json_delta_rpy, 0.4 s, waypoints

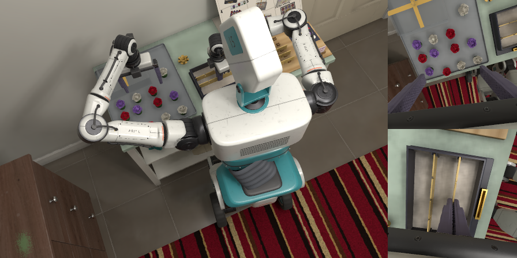R 414 31 54, 0 0 -100, -99 -16 0, 2. L 344 356 270, 0 0 -100, 0 -100 0, 128. Base. Camera -426 207 1461, 40 0 -92, -24 -96 -11

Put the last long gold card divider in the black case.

{"right": {"position": {"x": -0.2, "y": -1.0, "z": -18.3}, "rotation": {"roll": 0.1, "pitch": 0.0, "yaw": 0.0}, "grip": 0.00}, "left": {"position": {"x": -0.1, "y": 0.1, "z": 0.0}}}
